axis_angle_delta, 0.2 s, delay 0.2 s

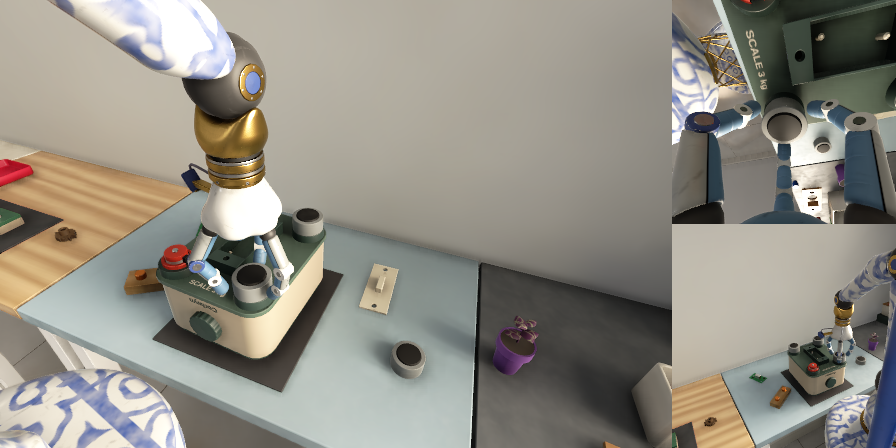R 372 -12 171, 0 0 -100, 83 -56 0, 60, tips 0 -38 146, 33 19 147, -33 19 147. Base. Camera 133 -267 495, 72 39 -57, 51 -86 5

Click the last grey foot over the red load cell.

position: 0.3 -0.6 2.4; rotation: -0.16 0.04 -0.99 0.2; gripper: 6.3; thumb: 0.0 -0.1 0.0; index: 0.1 0.0 0.0; middle: -0.1 0.0 0.0
